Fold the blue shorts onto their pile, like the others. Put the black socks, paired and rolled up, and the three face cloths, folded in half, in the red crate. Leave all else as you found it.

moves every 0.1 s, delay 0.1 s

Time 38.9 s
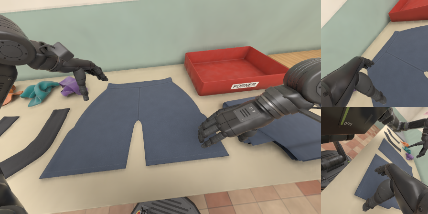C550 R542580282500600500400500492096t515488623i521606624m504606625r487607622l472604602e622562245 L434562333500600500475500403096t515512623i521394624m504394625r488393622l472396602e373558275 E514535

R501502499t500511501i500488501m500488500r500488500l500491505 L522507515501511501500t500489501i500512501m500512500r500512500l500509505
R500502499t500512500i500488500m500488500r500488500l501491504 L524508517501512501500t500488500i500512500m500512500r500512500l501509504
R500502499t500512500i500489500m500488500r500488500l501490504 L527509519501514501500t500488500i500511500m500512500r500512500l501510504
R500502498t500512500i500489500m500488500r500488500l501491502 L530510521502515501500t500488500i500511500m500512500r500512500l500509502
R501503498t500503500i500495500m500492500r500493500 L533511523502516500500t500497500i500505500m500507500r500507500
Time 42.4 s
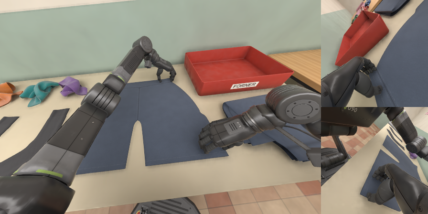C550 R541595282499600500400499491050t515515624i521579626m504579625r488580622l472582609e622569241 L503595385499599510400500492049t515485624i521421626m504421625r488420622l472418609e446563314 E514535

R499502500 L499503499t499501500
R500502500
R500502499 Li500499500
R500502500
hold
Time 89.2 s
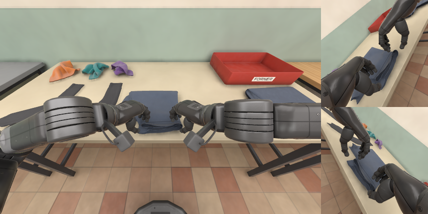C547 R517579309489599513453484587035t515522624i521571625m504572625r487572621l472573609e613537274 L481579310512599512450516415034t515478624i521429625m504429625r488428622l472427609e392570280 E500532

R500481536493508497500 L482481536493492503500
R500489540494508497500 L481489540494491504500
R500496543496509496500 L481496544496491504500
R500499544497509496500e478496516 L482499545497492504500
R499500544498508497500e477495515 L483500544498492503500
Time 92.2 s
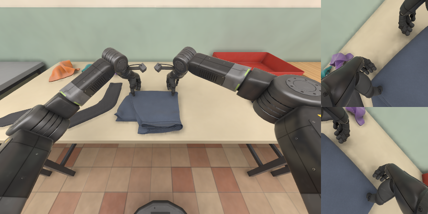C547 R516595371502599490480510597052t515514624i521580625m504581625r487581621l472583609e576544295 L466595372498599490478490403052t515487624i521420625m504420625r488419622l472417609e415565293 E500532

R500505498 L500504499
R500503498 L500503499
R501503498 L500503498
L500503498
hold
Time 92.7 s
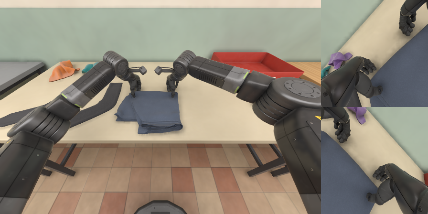C547 R516596371502599490480510597052t515514624i521580625m504581625r487581621l472583609e576545296 L466596372498600490478490403052t515486624i521420625m504420625r488419622l472417609e415566293 E500532

R500502500 L500504499
R500503499
hold
L500503498
Rt500499501
hold
Lt500501501
Ri501501501
hold
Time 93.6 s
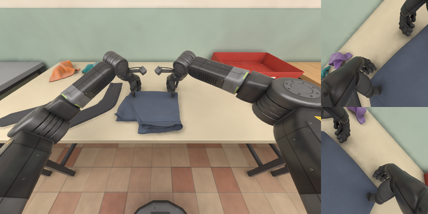C547 R516596372502599490480510597052t515514625i521580625m504580625r487581621l472583609e576545296 L466596372498600490478490403052t515486625i521420625m504420625r488419622l472417609e415566294 E500532

Rt500504499i500495500m500495500r500495500l500495500 Lt500495500i500505500m500505500r500505500l500506500
R500503497t500504500i500495500 L500503497
R500503496t500505500l500495500 L499503496r500505500l500506500
R501503496i500495500m500495500r500495500l500495500 L499503496t501495499i500505500m500505500r500506500l500506500
R501503496t500504500i500494500r500495500l500495500 L499503496t500495500i500505500m500505500r500506500l500506500
R501503496t500504500i500494500m500496500l501495500 L500503496t500496500i500505500r500506500l500506500
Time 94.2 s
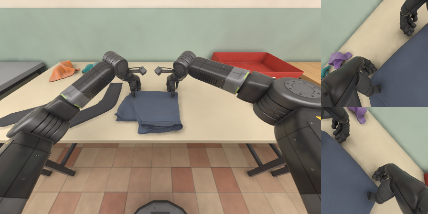C547 R516596371502599490480510597042t515517625i521574626m504574625r487575621l472576609e577545296 L466596371498599490478490403041t515482624i521425625m504426625r488427622l472426609e414567293 E500532

R501502496t500504500i500494500m500496500r500496500l501495500 L500502496t500496500i500505500m500505500r500506500l500505500
R501502496t501504500i500494500m500496500r500496500l500495500 L500502496t501496500i500505500m500505500r500506500l500505500
R501503496t501504500i500494500m500496500r500496500l500495500 L499503496t501496500i500505500r500506500l500505500
R501502496t501504500i500494500m500496500r500496500l500495500 L499503496t501496500i500505500m500505500r500506500l500505500
R501503496t501504500i500493499m500496500r500496500l500495500 L500503496t501496500i500505500m500505500r500506500l501505500
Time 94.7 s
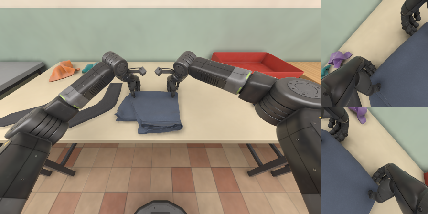C547 R516596369502599490480510597029t514523624i521566626m504568625r487568621l472568609e578545295 L466596370498599490478489403030t515477624i521432625m504433625r488436622l472434609e413567293 E500532

R501503496t501504500i500493499m500496500r500496500l500495500 L500503496t500496500i500506500m500505500r500506500l501505500
R501503496t501504500i500493499m500496500r500496500l500495500 L500503495t500496500i500506500m500505500r500506499l500505500
R501503496t501504500m500496500r500496500l500495500 L499503495t501495500i500507500m500505500r500506499l500505500
R501503496t501504500i500494500m500496500r500496500l500495500 L499503496t501495500i500507499m500505500r500506500l500505500
R501503496t501504500i500494500m500495500r500496500l500495500 L499503496t501495500i500508499m500505500l500505500
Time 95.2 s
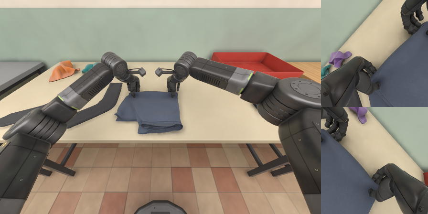C547 R516596368502599490480510597018t514528624i521559626m504562625r487562621l472560609e579545295 L466596369498599490478490403018t514472624i521438626m504440626r488446622l472442609e412567292 E500532

R501503496t501504500i500494499m500495500r500496500l500495500 L499503496t501495500i500509499m500506500r500505500l500505500
Rt500505500i500492499m500495500r500496500l500495500 Lt500499500i500503499m500506499r500506500l500505500
Rt500505500i499496499m500495500r500495500l500495500 Lm500507499l500505500
Rt500501500m500494500r500495500l500494500 Lm500507499l500504500
Rm500494499r500495500 L500504498m500507499
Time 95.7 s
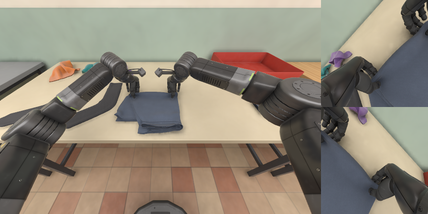C547 R516596367501600490480510597013t514529625i521556627m504557626r487556622l472553609e580545295 L466595368498599490478490403016t515473625i521440626m504445626r488452622l472449609e411567292 E500532

Rm500493499r500495500l501497500 Lt501490498i500505499m500503498r500498499l500499500
Rm500493499r500494500 Lt502477493i499512496m501506496
Rm500493499r501494500 Lt504465487i499518493m501510494r500498500
Rt501510498i500494498m500496498 Lt504465485i499519492m501511494
Rt502524493i499487495m501494496
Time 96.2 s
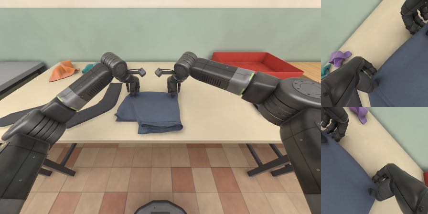C547 R516596367501600490480510597012t515527625i521555626m504552627r487549622l473549609e580545295 L466596368498599490478490403004t516464623i522444625m504446626r488450622l472449609e411567292 E500532

Rt504535487i499481492m501491494r500498499 Lm501512495r500501500l501501500
Rt504537484i499480491m501489494 Li496518493r500502500
Lt502471486m501513494l500502500
Rt503534485 Li496519492r500502500
Rt504534485i500481492m502488494 Lt503470486i499520491m500513494
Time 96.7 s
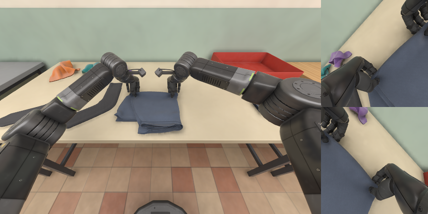C547 R516596367501600490480510597005t515533624i519552625m503552626r487549622l473549609e580545295 L466596368498599490478490403003t517463623i518443626m505446626r488452622l472450609e411567292 E500532

R502501498m502487494 L499500498
R502494497499501499500t504535485 L499493496
R501486496i500480491 L500485495i499521491m502514494
R500478494m499486493 L500478493500500501500t500470486
R501473492t503535484 L500474492
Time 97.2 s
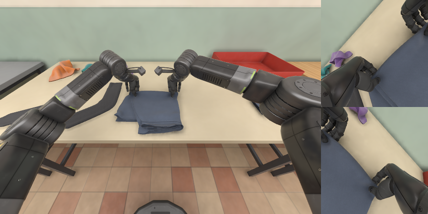C547 R516592366502599489481511597004t517533624i520552626m506552627r487548622l473549609e580542294 L466592366498599490478489403002t520462623i520443626m506448627r488453622l472451609e411565292 E500532

R501472491i498479490 L500472490
R501471490 L501471489i500521491
R500469488 L500470488
R499468485t502536484e501481496 L500468486t499469485
R500467483 L501467483
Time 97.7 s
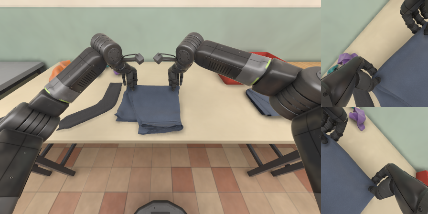C547 R516576360502599489481511598004t517533625i522551626m506552627r487548622l473549609e582534292 L465576360497599490478489403002t522463624i525445626m509448627r488453622l472451609e410559292 E500532

R500466481 L501466481m496513493
R500466479502500500500 L500466479502500499500
R500467478503500501500m499485493 L500466478503500499500e492486497
R500467476504500501500 L500467476504500499500t498468485i494521491m502512494e492486496
R501467475504500501500 L501467474505500499500i494522491e493487496
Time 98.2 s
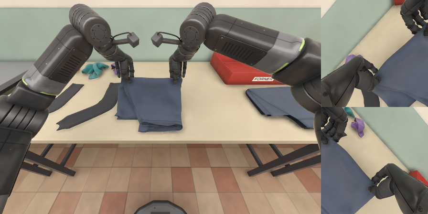C547 R516560351502600493481507598004t517533625i522551626m505552627r487548622l473549609e587526288 L465560351498600493478493403000t522463624i525444626m502451626r488453622l472451609e407551291 E500532

R500467474505500501500t503537483i497479490 L501468473505500499500e492486495
R500469473504500501500 L500470473504500499500t497467484m503511494e489480493
R500471473 L500471474i495523490e489472491
R500473473 L500472473i495524490e490471490
R500474473500500500500 L501474473e492472490
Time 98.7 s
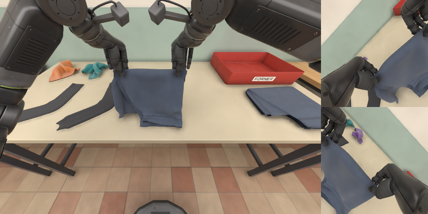C547 R516545338500600499481501598004t517533625i521552626m504551627r487547622l473549609e591518282 L465545338500600500478500402000t523462624i523443627m507452626r488453622l472451609e401540287 E500532

R500475474i498478490 L501476474e491473488
R501476478 L500476478i496524489e494474489
R500477482 L500476482e498474490
R500477486 L500477486e498476490
R500477489e498491496 L501477489e500479491
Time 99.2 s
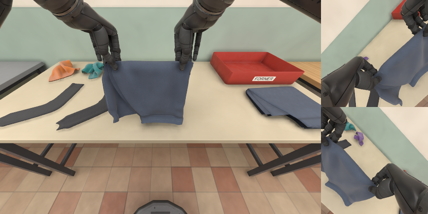C547 R516533327500600500481501598004t517533625i520552626m504551627r487547622l473549609e591511279 L465533327499600500478500402000t524462624i523444627m507454625r488453622l472451609e398527281 E500532

R500480491e494492497 L501480491e502485496
R500486494e496494497 L501485494
R501491497
L500496498
hold
